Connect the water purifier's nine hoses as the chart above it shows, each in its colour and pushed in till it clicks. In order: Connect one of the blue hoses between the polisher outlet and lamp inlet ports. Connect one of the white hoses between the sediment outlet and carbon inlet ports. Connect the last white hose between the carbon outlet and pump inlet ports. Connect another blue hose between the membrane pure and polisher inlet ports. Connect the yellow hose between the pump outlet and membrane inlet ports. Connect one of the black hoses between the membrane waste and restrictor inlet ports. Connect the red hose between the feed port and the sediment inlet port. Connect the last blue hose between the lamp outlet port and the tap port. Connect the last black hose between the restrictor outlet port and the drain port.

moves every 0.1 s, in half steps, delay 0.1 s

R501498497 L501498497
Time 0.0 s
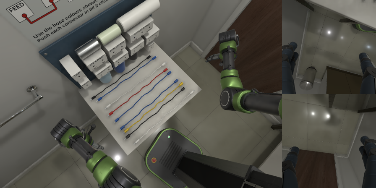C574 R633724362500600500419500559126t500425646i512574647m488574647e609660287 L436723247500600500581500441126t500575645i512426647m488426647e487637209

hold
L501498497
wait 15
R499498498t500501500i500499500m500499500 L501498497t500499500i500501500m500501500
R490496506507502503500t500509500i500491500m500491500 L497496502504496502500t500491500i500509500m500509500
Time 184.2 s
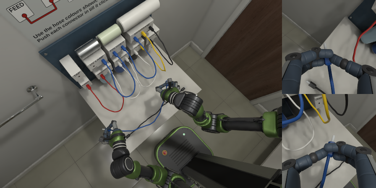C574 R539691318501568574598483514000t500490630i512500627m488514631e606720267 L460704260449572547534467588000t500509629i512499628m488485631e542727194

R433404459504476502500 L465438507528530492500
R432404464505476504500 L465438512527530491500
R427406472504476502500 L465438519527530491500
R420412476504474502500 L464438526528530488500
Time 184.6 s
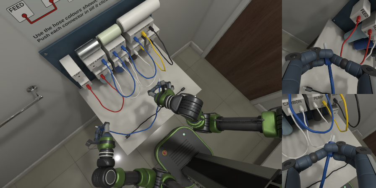C574 R526674310489566575595484528000t500490630i512500627m488514631e590710267 L454693262464565567547451573000t500509630i512499628m488485631e528723195

R412422485502474499500 L467440538529530487500
R404436492498472497500 L471442548529528487500
R397452504494472494500t500507496 L475448559530528484500
R392468511493470492500t500509495i500497498m500484489 L478452569530526484500
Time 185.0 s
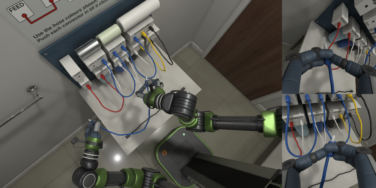C574 R509660306478565573589483543000t500490630i512500627m488514631e576697268 L448682268483553583555435553000t500509630i512499628m488485631e515716197

R389486520491470489500t500510494i500496497m500483488 L485456579529526482500
R385502527491470485500t500512493i500495497m500482487 L489460586529524482500
R385514534490470483500t500513492i500494496m500481486 L494466590529522482500
R384522537489470481500t500514491i500493495m500479485 L495470592527520484500
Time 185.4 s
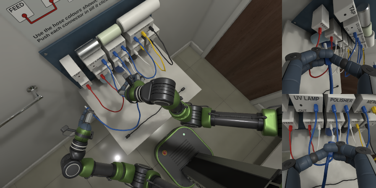C574 R488657309471570565578479559000t500491629i512499627m488514631e567684274 L444674282502538592554422531000t500509630i512499628m488485631e505709204

R388524542491472482500 L493474593525518483500
R393524543491474482500 L491476590520516483500
R410520540493478485500t500513493i500494496 L487480580517514485500
R427514537495482491500 L486482567513510490500
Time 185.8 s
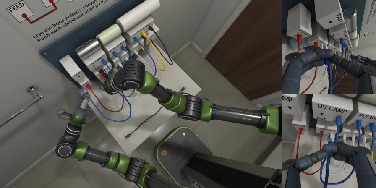C574 R467661316470578555564473572000t500492628i512497626m488514631e560667280 L442669299518522596547413511000t500509630i512499628m488485631e500702212

R450510530497488495500 L488488549509506495500
R469504523 L490492534505502497500
R488502514m500478484
Rt500511495i500495497 L499496505
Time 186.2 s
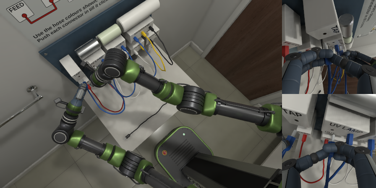C574 R456663321470581551556471578000t500492628i512498626m488515631e557650284 L440667309524515596543410503000t500509630i512499628m488485631e495694219

Rt500507498i500497499m500481487
Rt500503500i500501500m500484489
Ri500501500m500485490 L504498500m500514491
hold
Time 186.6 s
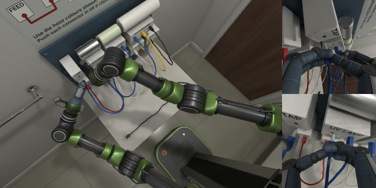C574 R454663323470581551556472578000t500492629i512497627m488515631e557649285 L439667310524514596543410503000t500509630i512499628m488485631e495694219

hold
R506498499
R508498498 L506496499
hold
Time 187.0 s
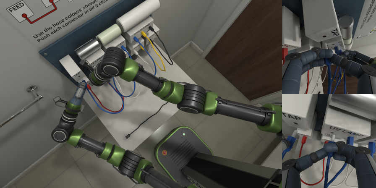C574 R454664323470581551556472578000t500490630i512499628m488514631e557649285 L439667310523514596543410503000t500509630i512499628m488485631e495694219

hold
L504498500
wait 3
R504506502500496500500 L503496501501492502500
R504512502500492500500 L502496503503484501500
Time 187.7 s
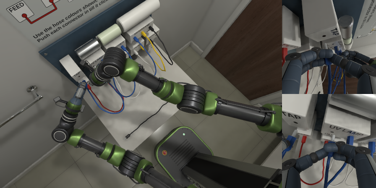C574 R455664323470581551556472578000t500490630i512499628m488514631e557650285 L439666310523514596543410503000t500509630i512499628m488485631e495694219

R502518503500490500500 L500496504504480502500
R502514503498490501500 L498496508504480502500
R499510505 L496496509
R498504508 L496498509
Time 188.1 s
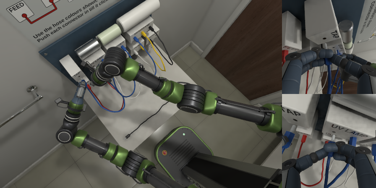C574 R454666323468581549552472580000t500490630i512499628m488514631e557651286 L439666311515513598543410506000t500509630i512499628m488485631e498698218

R498500508 L496498509500498500500
R497498507 L497498507
R499498505 L497496507
R499498505 L497496507
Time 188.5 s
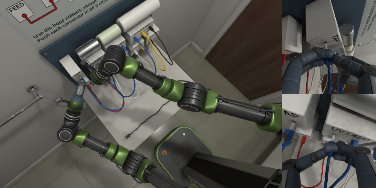C574 R453667325467581548551472582000t500490630i512499628m488514631e557649287 L437666313510512599543410507000t500509630i512499628m488485631e498698219

R501498506 L500498507
R501496506 L500498507
R500498504 L500500504
Rt500506497i500499499m500485490 Lt500494497i500501499m500514490
